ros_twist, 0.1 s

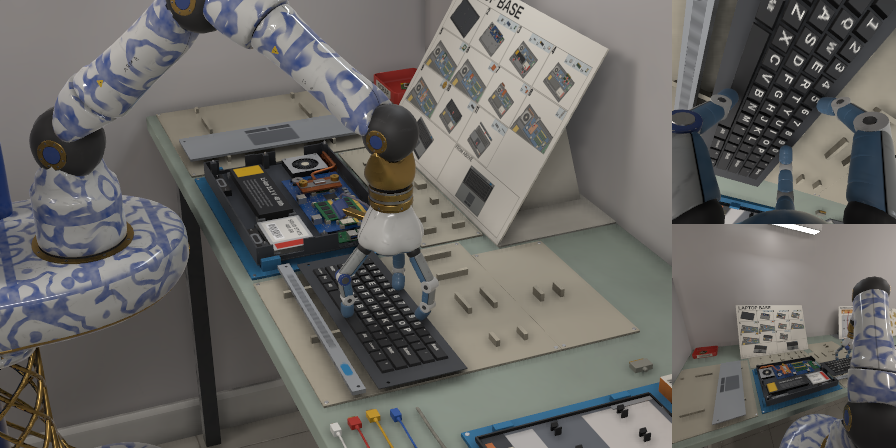R 433 -377 16, 0 0 -100, 100 -1 0, 92, tips 0 -64 146, 41 27 146, -41 27 146. Base. Camera -69 -1615 832, 29 84 -46, 94 -34 -3

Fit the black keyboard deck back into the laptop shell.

twist: {linear: {x: 0.000, y: 0.000, z: 0.038}, angular: {x: 0.00, y: 0.00, z: 0.00}}
gripper: {position: 0.077}
thumb: {thumb_x: 0.000, thumb_y: 0.000, thumb_z: 0.000}
index: {index_x: 0.000, index_y: 0.000, index_z: 0.000}
middle: {middle_x: -0.009, middle_y: -0.001, middle_z: 0.000}
cmd_vel: {linear: {x: 0.000, y: 0.000}, angular: {z: 0.00}}
